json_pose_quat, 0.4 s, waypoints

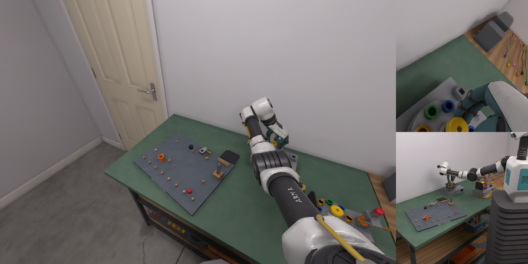R 463 -610 995, 0 0 -100, -64 -77 0, 29, tips 15 25 124, 24 69 125, 6 69 125, -10 43 56, -22 42 51. Base. Head -22 38. Camera 76 -38 1524, 72 -29 -62, -38 -93 0
{"arm": {"position": [0.463, -0.610, 0.995], "rotation": [0.001, -0.940, 0.342, 0.002], "gripper": 0.029, "thumb": [0.015, 0.025, 0.124], "index": [0.024, 0.069, 0.125], "middle": [0.006, 0.069, 0.125], "ring": [-0.010, 0.043, 0.056], "little": [-0.022, 0.042, 0.051]}, "base": [0.000, 0.000, 0.000], "head": [-0.386, 0.663]}

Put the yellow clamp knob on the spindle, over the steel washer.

{"arm": {"rotation": [0.001, -0.983, 0.183, 0.000], "gripper": 0.041, "thumb": [0.015, 0.019, 0.124], "index": [0.024, 0.075, 0.125], "middle": [0.006, 0.074, 0.125], "ring": [-0.010, 0.041, 0.061], "little": [-0.021, 0.040, 0.055]}}
